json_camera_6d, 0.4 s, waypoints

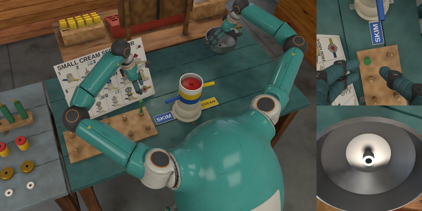R 326 -347 1517, -18 41 89, -78 50 -39, 126, tips 0 -90 135, 12 87 137, -12 88 137. L -81 -78 1263, 24 55 80, 17 79 -59, 30, tips 0 24 146, 12 -23 146, -12 -23 147. Base. Camera 1174, 2 -60 -80
{"right": {"position": [0.326, -0.347, 1.517], "rotation": [0.604, 0.763, -0.230, -0.776, 0.498, -0.386], "gripper": 0.126, "thumb": [0.000, -0.090, 0.135], "index": [0.012, 0.087, 0.137], "middle": [-0.012, 0.088, 0.137]}, "left": {"position": [-0.081, -0.078, 1.263], "rotation": [0.956, -0.276, -0.096, 0.168, 0.789, -0.591], "gripper": 0.030, "thumb": [0.000, 0.024, 0.146], "index": [0.012, -0.023, 0.146], "middle": [-0.012, -0.023, 0.147]}, "base": [0.000, 0.000, 0.000]}

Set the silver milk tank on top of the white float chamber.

{"right": {"position": [0.288, -0.327, 1.424], "rotation": [0.749, 0.647, -0.144, -0.626, 0.618, -0.476], "gripper": 0.126, "thumb": [0.000, -0.071, 0.145], "index": [0.012, 0.072, 0.144], "middle": [-0.012, 0.073, 0.144]}, "left": {"position": [-0.081, -0.078, 1.263], "rotation": [0.956, -0.276, -0.096, 0.168, 0.789, -0.590], "gripper": 0.030, "thumb": [0.000, 0.025, 0.145], "index": [0.012, -0.023, 0.146], "middle": [-0.012, -0.023, 0.147]}, "base": [0.000, 0.000, 0.000]}
